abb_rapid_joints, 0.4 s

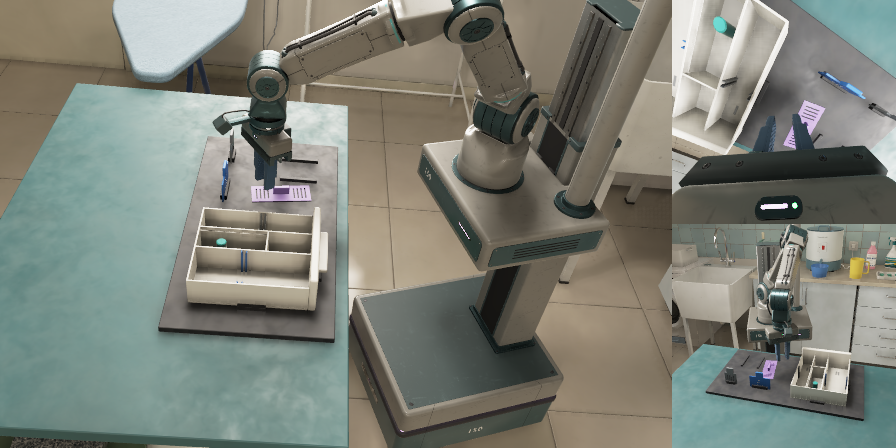R joints -33 35 -41 95 26 60 -33, 590 40 105, 1 1 -100, 28 -96 0, 24. Torso joints 475. Camera 842 1052 943, -28 -69 -67, -95 30 9
MoveAbsJ [-33.3,34.8,-41.5,94.8,26.4,59.9,-32.7], vmax, fine, tool0;
g_MoveTo 23.7;
Set_torso [475.2];

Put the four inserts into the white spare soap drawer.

MoveAbsJ [-35.6,33.0,-47.7,103.7,29.2,56.0,-22.4], vmax, fine, tool0;
